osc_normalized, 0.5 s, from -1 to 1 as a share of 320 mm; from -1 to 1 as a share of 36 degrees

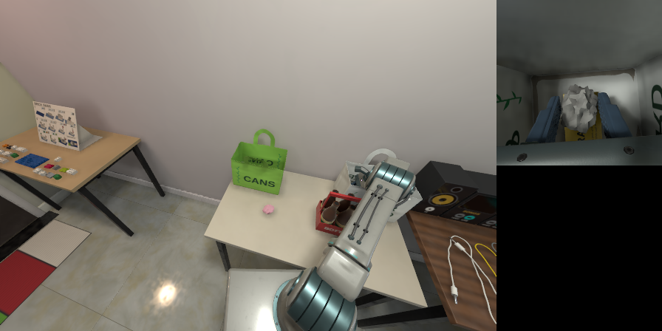R 575 -387 785, 10 39 -91, 96 -27 -1, 42. Base. Head 1 44. Camera 6 151 1528, 72 1 -69, 2 -100 0

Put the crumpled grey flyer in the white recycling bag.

[0.001, 0.000, -0.021, 0.003, 0.002, -0.007, 0.35, 0.000, 0.000, 0.000, 0.000, 0.000]
